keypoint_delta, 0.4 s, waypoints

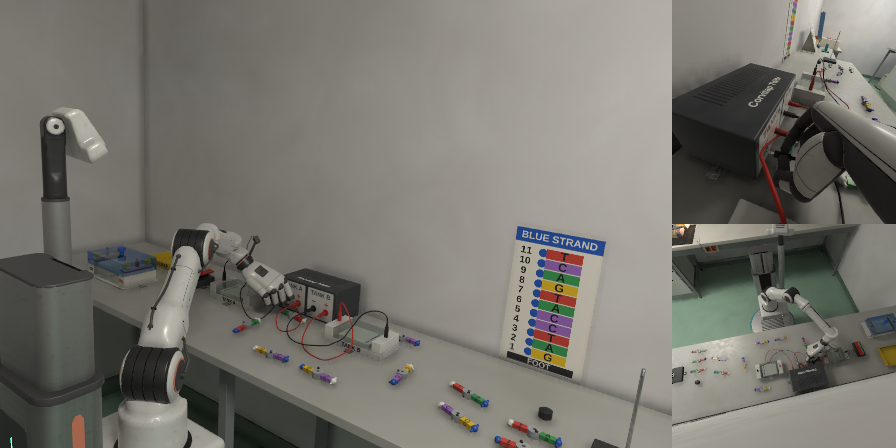R -149 690 1778, 30 90 33, 80 -5 -59, 0, tips 24 52 155, 26 78 157, 9 64 89, -14 61 79, -31 60 72. Base. Camera 720, 1 21 98, 100 -7 0

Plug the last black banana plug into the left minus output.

R498501497500499502501499503t501506498i501494497m500500499r500501500l500500500 B500499500
